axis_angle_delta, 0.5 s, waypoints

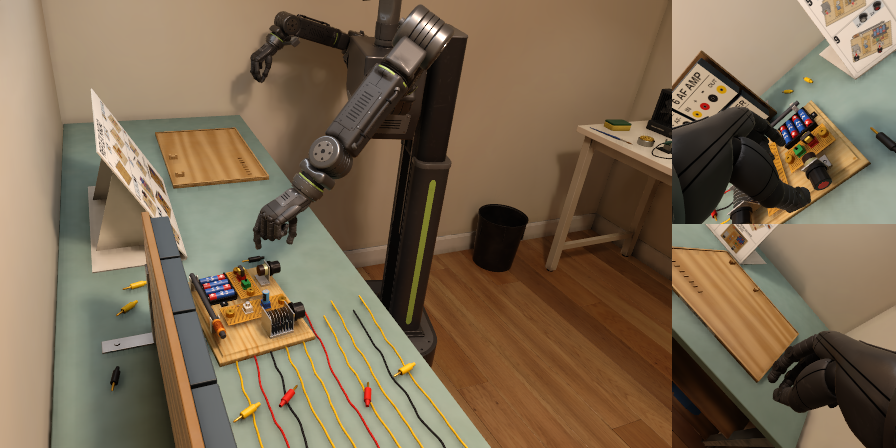R 379 -359 182, 0 0 -100, 91 42 0, 0, tips 9 34 104, 23 45 104, 4 46 107, -8 35 50, -18 34 46. L 367 585 108, 6 2 -100, -93 -36 -6, 36, tips 12 -6 104, 12 -73 106, 5 -37 62, -8 -34 55, -18 -33 50. Base. Camera 413 1534 679, -15 -86 -48, -99 13 8

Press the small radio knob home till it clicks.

right position: 0.1 -0.1 -0.1; rotation: 0.96 0.23 0.13 0.1; thumb: 0.6 3.2 -2.1; index: -0.7 -1.8 -0.9; middle: -0.2 -1.8 -1.2; ring: 0.0 0.1 -0.2; little: 0.0 0.0 -0.1
left position: 0.2 -0.4 4.5; rotation: -0.55 0.28 -0.79 0.3; thumb: 0.0 0.1 0.0; index: 0.0 0.0 0.0; middle: 0.0 0.0 0.0; ring: 0.0 0.0 0.0; little: 0.0 0.0 0.0
base: 0.0 0.0 0.0
